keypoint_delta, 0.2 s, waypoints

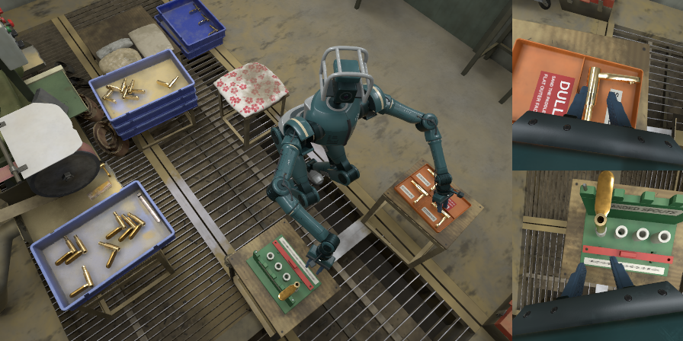R 292 1565 355, -21 94 -27, -84 -3 55, 44. L 1055 1735 719, 29 86 -42, -81 -1 -58, 36. Base. Camera 2259, 2 88 48, 100 -2 0

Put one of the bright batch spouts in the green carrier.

R500500500 L503504500501499500500500502 B500500500
